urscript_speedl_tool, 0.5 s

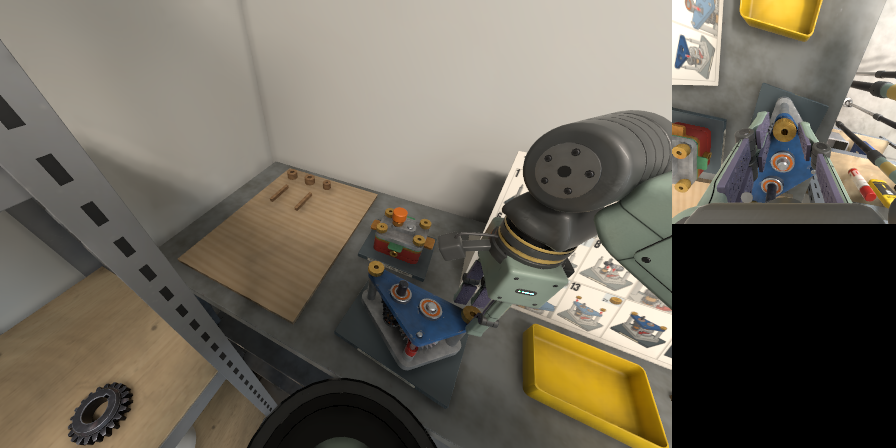R 204 346 175, 0 100 0, -25 0 -97, 35. Base. Head 3 44. Camera 492, 0 69 72, 100 0 0

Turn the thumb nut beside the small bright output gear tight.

speedl(in_tool([0.000, -0.001, 0.000, 0.01, 0.00, -2.06]), a=5)
rq_move(180)
set_base([0.000, 0.000, 0.000])
set_head([0.00, 0.00])
